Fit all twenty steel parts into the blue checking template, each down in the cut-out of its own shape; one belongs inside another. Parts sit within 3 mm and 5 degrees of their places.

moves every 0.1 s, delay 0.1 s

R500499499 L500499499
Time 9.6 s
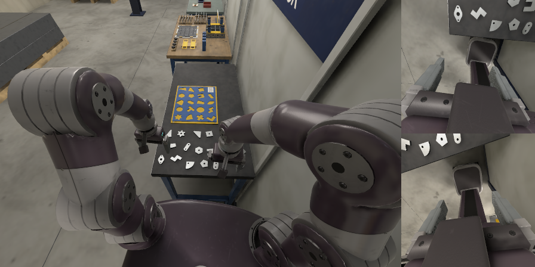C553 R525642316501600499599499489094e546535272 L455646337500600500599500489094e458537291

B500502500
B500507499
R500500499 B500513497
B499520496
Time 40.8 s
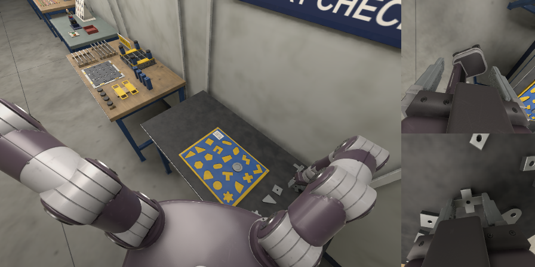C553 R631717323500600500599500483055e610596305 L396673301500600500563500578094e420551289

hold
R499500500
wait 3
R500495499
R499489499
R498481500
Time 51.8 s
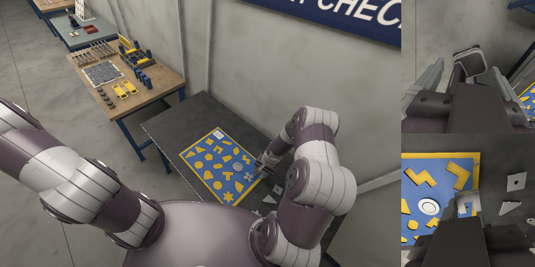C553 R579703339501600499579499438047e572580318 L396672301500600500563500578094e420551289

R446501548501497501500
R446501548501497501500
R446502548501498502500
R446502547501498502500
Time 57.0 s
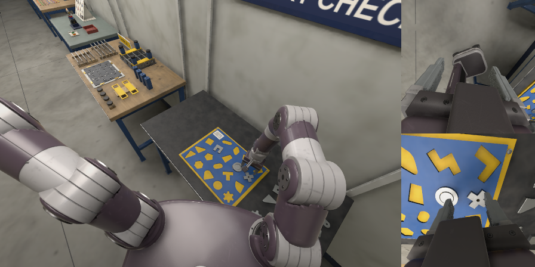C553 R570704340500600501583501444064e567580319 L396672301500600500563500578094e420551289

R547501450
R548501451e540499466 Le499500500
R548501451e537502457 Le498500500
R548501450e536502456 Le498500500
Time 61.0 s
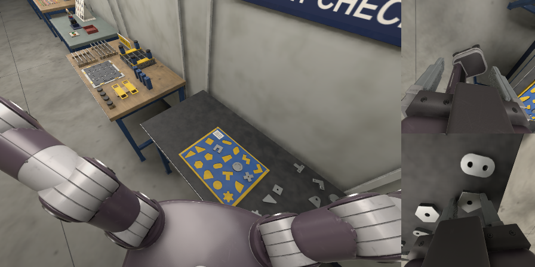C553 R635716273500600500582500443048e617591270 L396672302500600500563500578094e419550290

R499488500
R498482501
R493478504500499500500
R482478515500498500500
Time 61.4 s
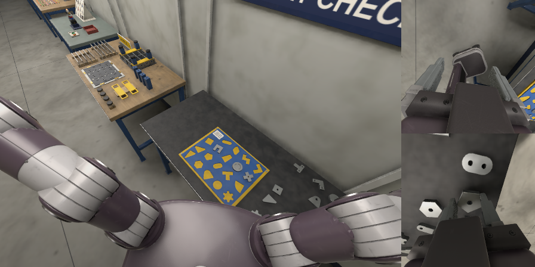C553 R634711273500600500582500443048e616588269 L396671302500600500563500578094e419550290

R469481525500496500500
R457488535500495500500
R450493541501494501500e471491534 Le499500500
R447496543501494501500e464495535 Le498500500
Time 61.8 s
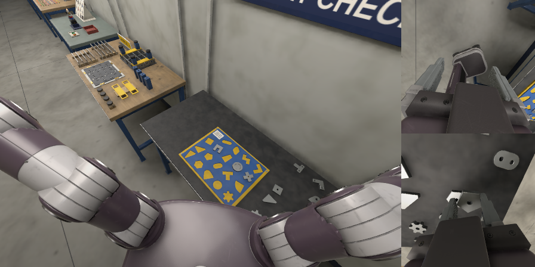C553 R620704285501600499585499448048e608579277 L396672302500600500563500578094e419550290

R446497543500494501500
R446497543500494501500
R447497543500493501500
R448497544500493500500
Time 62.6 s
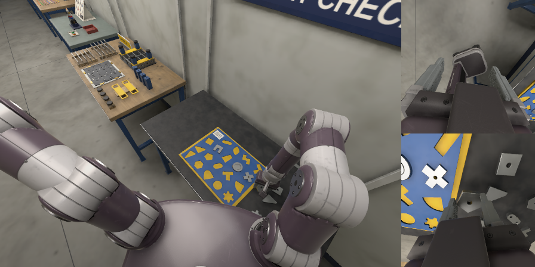C553 R575703319501600500593499464048e575576311 L396672301500600500563500578094e419550289

R447499545500493501500 Le503502498
R448499546501493501500
R447500546501494501500
R447500546501494501500
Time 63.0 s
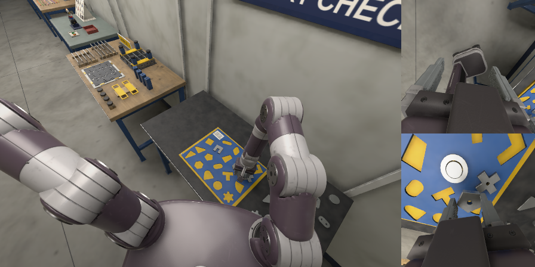C553 R553704337500600500596500473048e556578326 L396673301500600500563500578094e420551289

R447500545500494500500
R446501543500494500500
R447502542501493501500
R451502540501494501500
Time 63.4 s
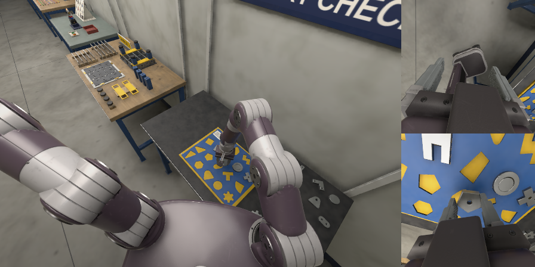C553 R531705355501600499598499481048e539583329 L396673301500600500563500578094e420551289

R457502535501495501500
R470501524501496501500
R483500513
R493499505
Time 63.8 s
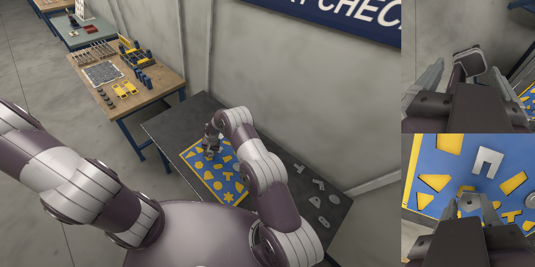C553 R515706367501600499599499488048e529592329 L397673301500600500563500578094e421551288

hold
hold
hold
hold
hold
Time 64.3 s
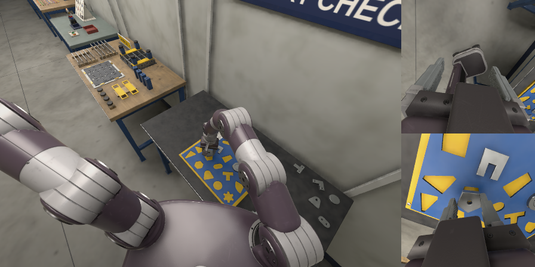C553 R514706368500600500599500488048e528593329 L396673301500600500563500578094e420551289

hold
R502498499
hold
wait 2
R501505495
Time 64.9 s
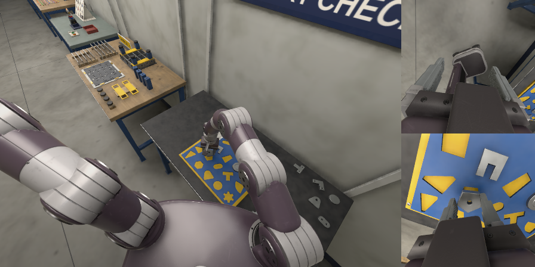C553 R514706369500600500599500488048e528593329 L396673301500600500563500578094e420551289

R500512493
R500515494
R500513497
R501509498
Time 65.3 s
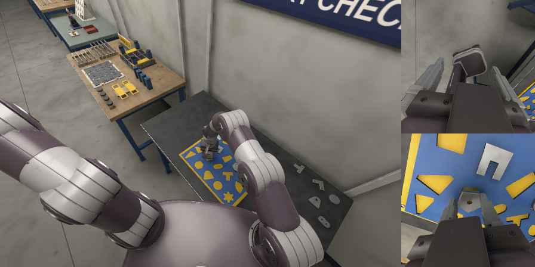C553 R514711367500600500599500488048e528596330 L396673301500600500563500578094e420551289

R501505498
R501503498
R501503499
hold
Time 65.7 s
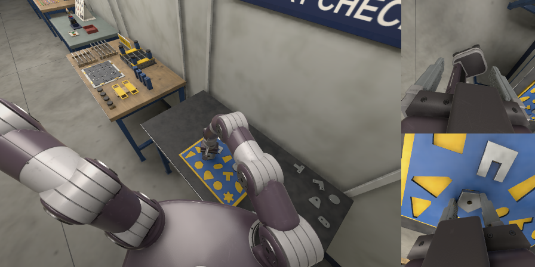C553 R514714367500600500599500488048e527598330 L396673301500600500563500578094e420551289

R501500499
hold
R500499499
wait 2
R501499499500500500510
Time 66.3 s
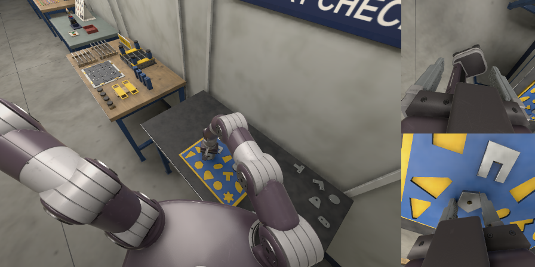C553 R514715367500600500599500488048e527599330 L396673301500600500563500578094e420551289

hold
hold
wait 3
R501495499
R501491499
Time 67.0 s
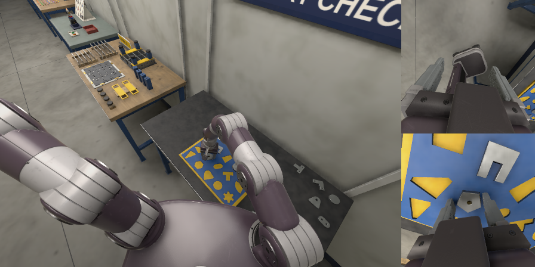C553 R514715367500600500599500488058e527599330 L396673301500600500563500578094e420551289

R503486498500499500500
R508483495500498500500
R523483489500496500500
R540486482500494500510
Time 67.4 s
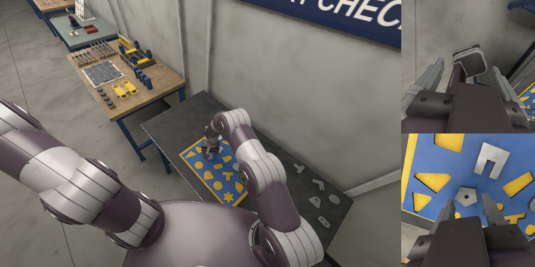C553 R516709366500600500600500490058e528594330 L396673301500600500563500578094e421551289

R554491475500492500500
R563494470500490500500
R567496468500489500500
R567497468500489499500
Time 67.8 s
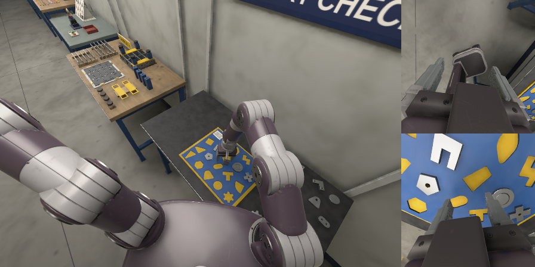C553 R539705355499600500600501503068e541584329 L396673301500600500563500578094e420551289

R567498468500489499500
R568499468499489499500
R568500468499489499500
R568500468500490499500
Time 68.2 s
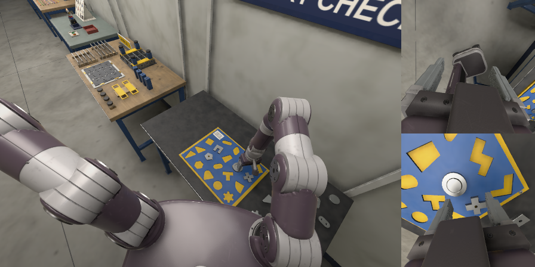C553 R567705343499600500598501519068e562580327 L396673301500600500563500578094e420551289

R568500468500490499500
R568501467500489499500
R567502466500489499500
R567503467500489499500
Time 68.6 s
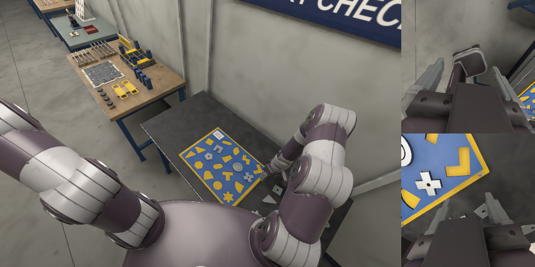C553 R595705331499600500594501534068e586579319 L396673301500600500563500578094e420551289

R568503467499489499500
R568503467499489499500
R567504467499489499500
R567504468500489498500
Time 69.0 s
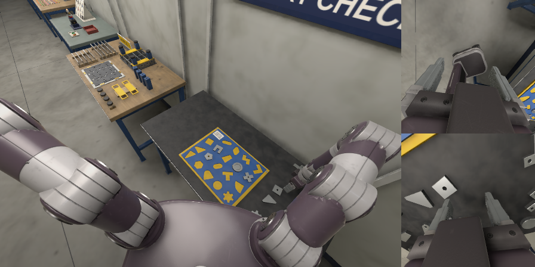C553 R623706318499600500587501549068e606582306 L396672301500600500563500578094e420551289

R563503470500490498500
R556503473499491499500
R539502481499494499500
R522501489500497499500
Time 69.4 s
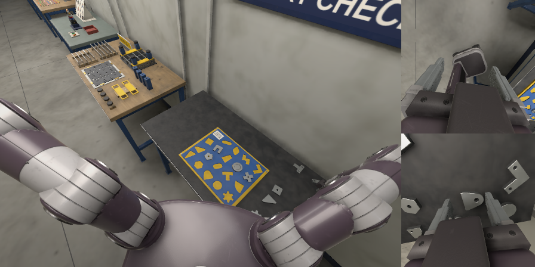C553 R647708307499600500580501560068e619588293 L396672302500600500563500578094e419551289

R509500495
hold
hold
R500499500
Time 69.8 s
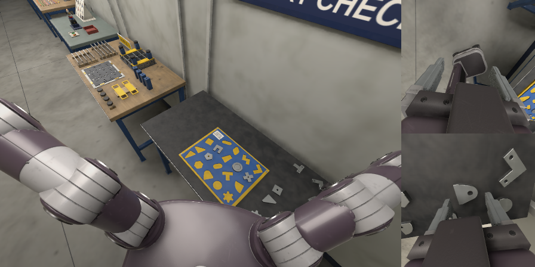C553 R651708305499600500579500562068e621590290 L396672301500600500563500578094e420551289

R500500500
R499505500
R497512500500499499500
R497516500
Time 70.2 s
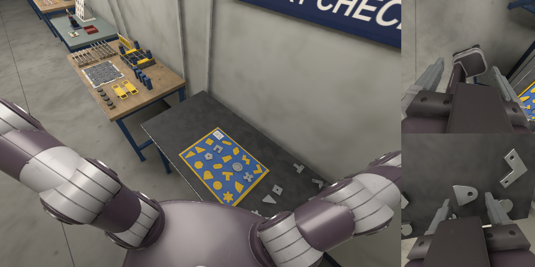C553 R651710305500600500579500562068e621591291 L396672302500600500563500578094e420551289

R498517499
R499513499500500500500
R499507499
hold
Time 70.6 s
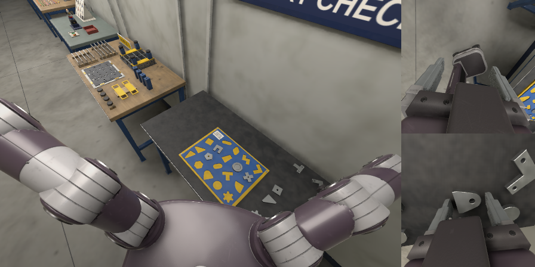C553 R650716305500600500578500562068e622596291 L396672301500600500563500578094e419551289

R499500500
R500499500500500500474
hold
hold
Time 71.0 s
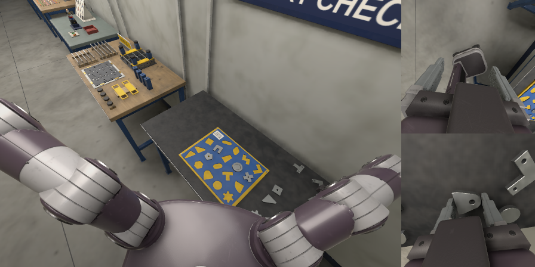C553 R650717305500600500578500562051e622597292 L396672301500600500563500578094e420551289

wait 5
R498499500
hold
hold
R499499499
hold
R499498499
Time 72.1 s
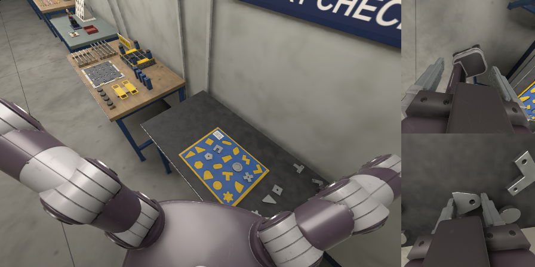C553 R649717305500600500578500562051e622597292 L396672301500600500563500578094e420551289

R500494499
R500488500
R497481500
R492476501500498500500
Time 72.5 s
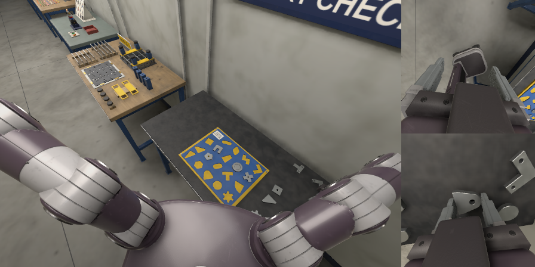C553 R649714305500600500578500562051e622595291 L396672301500600500563500578094e419551289

R477477505500495500500
R460481510500491500500
R445487513500488501500e479476521 Le501500500
R437492515500486501500
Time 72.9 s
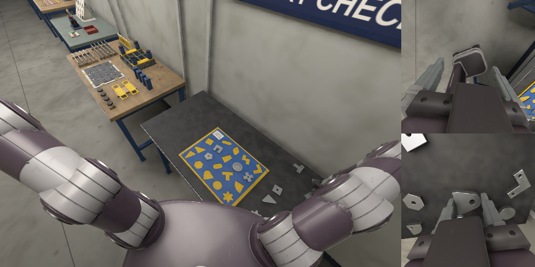C553 R637705308501600500572499569051e616585294 L396672302500600500563500578094e419551289

R433496516500485501500
R432497516500484501500
R432497517500484501500
R432497517500485500500
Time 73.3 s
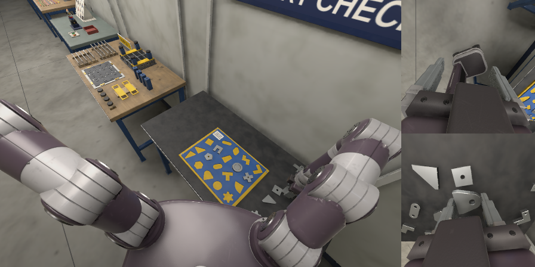C553 R610704315500600500555500584051e604579305 L396673301500600500563500578094e420552289

R433497517500485500500
R433497517500485501500
R432499517500485501500
R433500516500484501500
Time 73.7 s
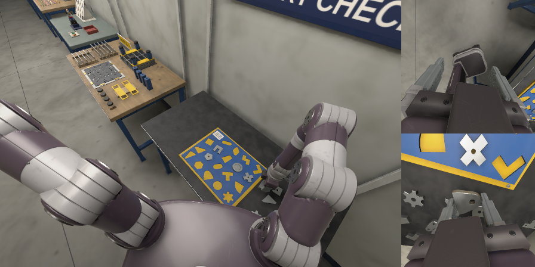C553 R581704322501600500536500593051e583577318 L396673301500600500563500578094e420552289

R433500516500484501500
R433500516500485502500
R433501516500485502500
R433502516500484501500
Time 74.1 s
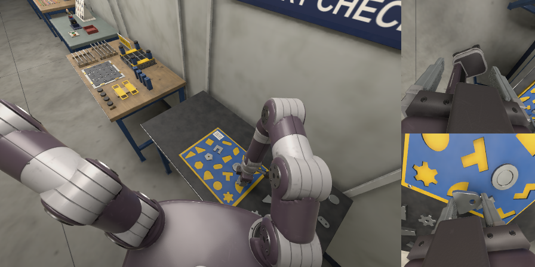C553 R553704328500600499514501599051e556577324 L396673301500600500563500578094e420552289

R433503516501484500500
R435503515501485500500
R438503514501486501500
R444503511500487501500
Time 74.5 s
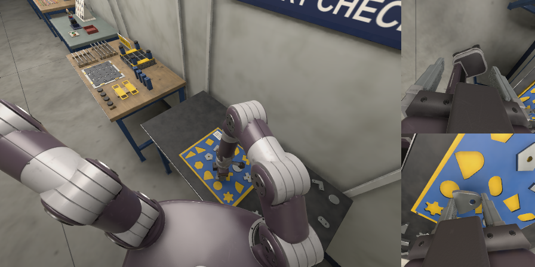C553 R526705335501600500492501600051e532579322 L396673301500600500563500578094e421552289

R461501508500491501500
R478500505500495501500
hold
R498499500
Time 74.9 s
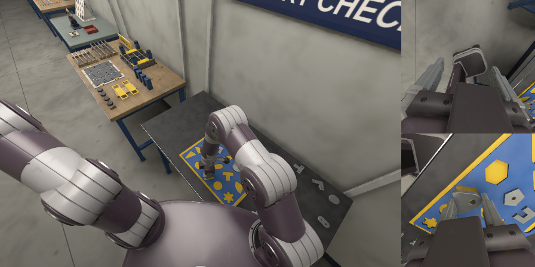C553 R511706338500600500480501598051e521582320 L397673301500600500563500578094e421552289

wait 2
R501499499
hold
R502499499
R503500499
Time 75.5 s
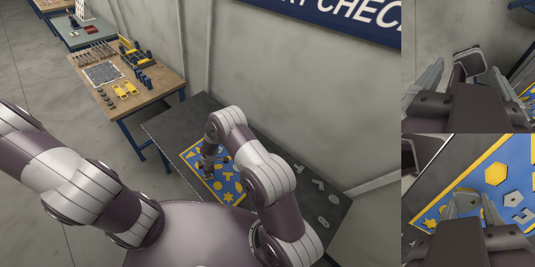C553 R511706338500600500480501598051e521583320 L396673301500600500563500578094e421552289

hold
hold
R500498499
hold
R502502499
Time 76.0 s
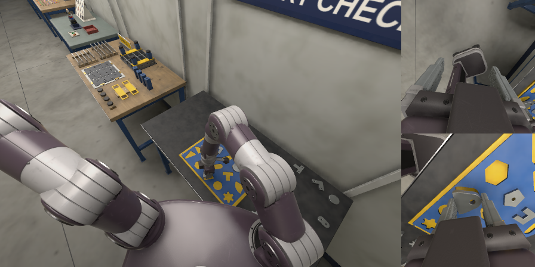C553 R511707338500600499480501598051e521583320 L396673301500600500563500578094e421552289

R505509499
R506513499
R504514499
R502511499
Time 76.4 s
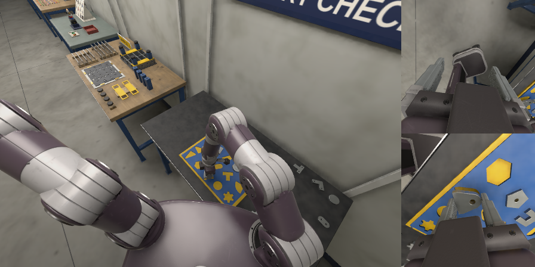C553 R513710338500600499480501598051e521586321 L396673301500600500563500578094e421552289

R501506499
R501503500
R501503499
R501503499
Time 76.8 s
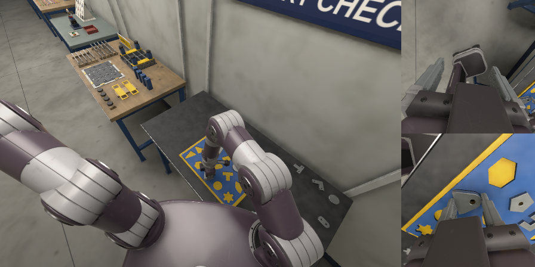C553 R513714338500600499480501598051e521590322 L396673301500600500563500578094e421552289

R501501499
R501500499
hold
hold
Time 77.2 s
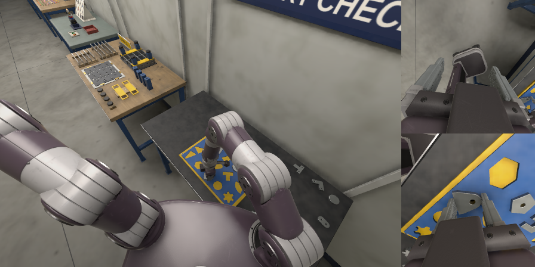C553 R513715338500600500480500598051e521591323 L396673301500600500563500578094e421552289

R500500499500500500510
hold
R501499499
hold
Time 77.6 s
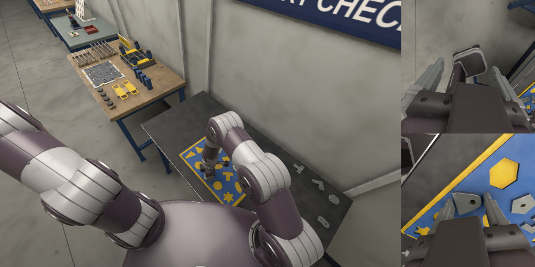C553 R513716338500600500480500598061e521591323 L396673301500600500563500578094e421552289

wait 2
R500495499
R501491499
R503486498
R508483495500501500500
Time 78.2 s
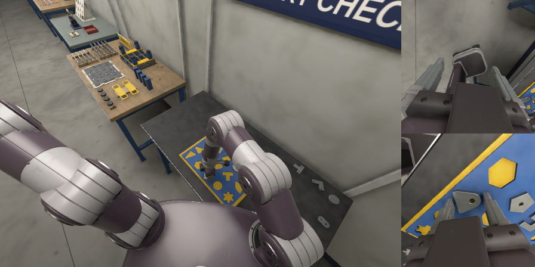C553 R513714338500600500481500598061e521589322 L396673301500600500563500578094e421552289

R523483490500505500500
R540486483500510500485
R555491477500514500500
R564495473500516500500
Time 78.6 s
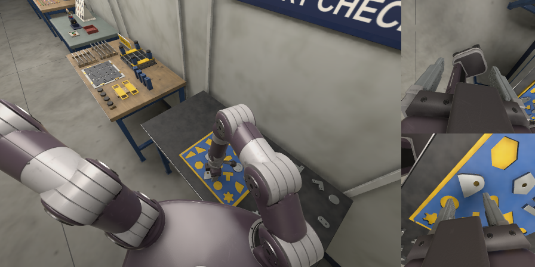C553 R522707335500600500488500599046e528582322 L397673301500600500563500578094e421552289

R568498470500516500500
R568498470499516500500
R568498470499517499500
R568499470500517499500
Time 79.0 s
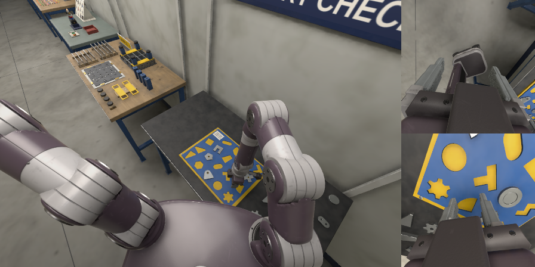C553 R549706324499600500511500599046e550579324 L396673301500600500563500578094e420552289

R568499470500517498500
R568500470500516498500
R567501470499516499500
R567501470499517499500
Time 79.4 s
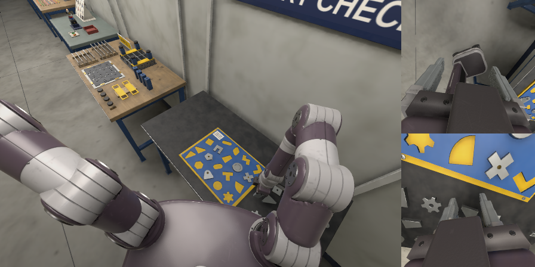C553 R577705312499600500534500594046e580579317 L396673301500600500563500578094e420552289

R568502470499517498500
R567502470500517498500
R567503471500517499500
R567503471499517499500
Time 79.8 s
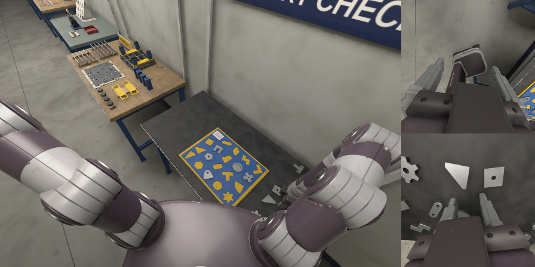C553 R605706300499600500556500583046e605579300 L396673301500600500563500578094e420552289

R567503472500517499500
R566503473500516499500
R563504473500515499500
R557504474499514499500
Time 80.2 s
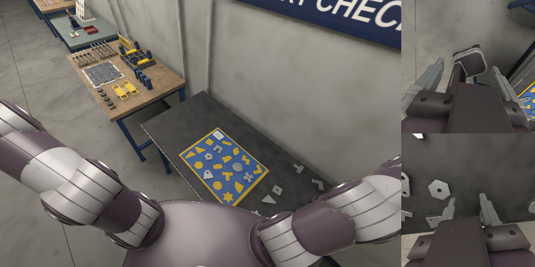C553 R633708289499600500574500567046e619583283 L396673302500600500563500578094e420552289

R540502482500510499500
R522500490500506499500
R509500496
hold
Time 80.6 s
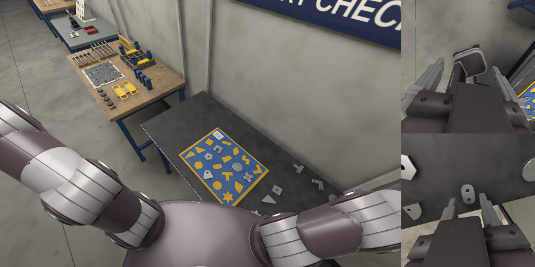C553 R650709282499600501583500555046e624587275 L396673302500600500563500578094e419552289

R500499500
hold
hold
hold
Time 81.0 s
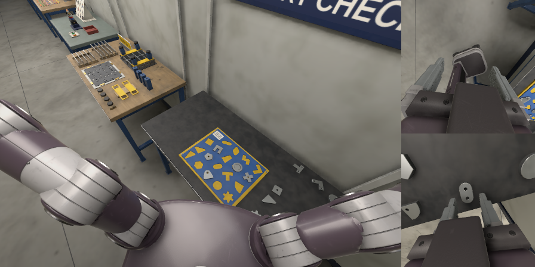C553 R651709282500600500584500555046e625588275 L396673302500600500563500578094e420552289

R499499501
R498499501
hold
hold
hold
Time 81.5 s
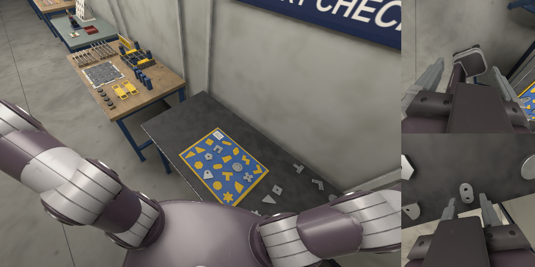C553 R650709282500600500584500555046e624587275 L396673302500600500563500578094e420552289

R498506500
R497512500500501500500
R497516500
R498517500
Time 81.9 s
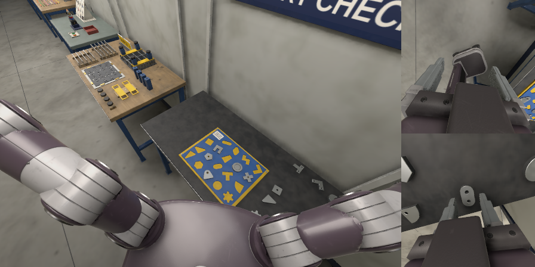C553 R650712282500600500584500554046e625590276 L396673302500600500563500578094e420552289

R499513500
R500507500
hold
R499500499
